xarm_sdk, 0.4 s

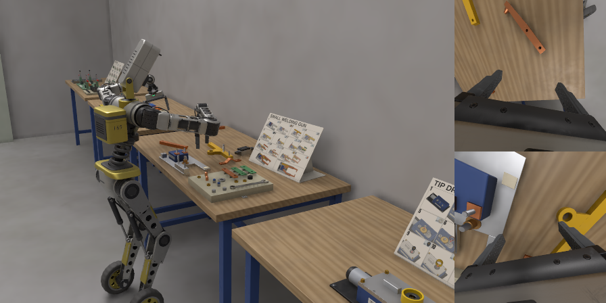R 448 -77 939, -1 0 -100, 88 48 0, 110. L 434 383 1060, 19 -17 -97, -76 60 -26, 110. Base. Camera -953 -2074 1664, 59 75 -30, 78 -62 0
right.set_servo_cartesian([447.9, -77.2, 939.1, -179.8, -0.4, 118.7])
right.set_gripper_position(850)
left.set_servo_cartesian([433.9, 383.2, 1059.7, -165.2, -1.0, -128.6])
left.set_gripper_position(850)
base.move(0.0, 0.0, 0.0)

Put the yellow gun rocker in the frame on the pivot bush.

right.set_servo_cartesian([496.5, -62.6, 926.0, -180.1, -0.4, 101.6])
left.set_servo_cartesian([433.9, 383.3, 1059.5, -165.1, -1.0, -128.6])
base.move(-0.1, 0.0, 0.0)
